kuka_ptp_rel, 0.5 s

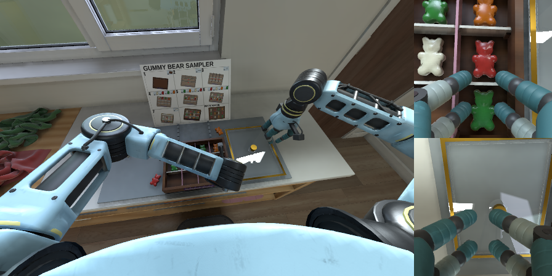R joints 63 75 -64 123 84 -94 -43, 395 -294 159, 0 0 -100, 0 100 0, 11, tips 19 -13 131, 19 14 131, -19 14 131, -19 -14 131. L joints 77 -2 -107 109 -133 88 29, 335 -90 55, 44 -3 -90, 3 -100 5, 22, tips 19 20 131, 19 -19 131, -19 -20 131, -19 20 131. Torso joints 705. Base. Camera 124 -10 593, 56 -6 -83, -11 -99 0

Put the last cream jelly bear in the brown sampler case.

R: GRIP(11.0)
L: PTP_REL {A1 2.50, A2 1.69, A3 3.36, A4 3.37, A5 3.11, A6 2.75, A7 -0.36}
L: GRIP(24.1)
L: SET_ring({ring_x 0.0, ring_y -1.1, ring_z -0.4})
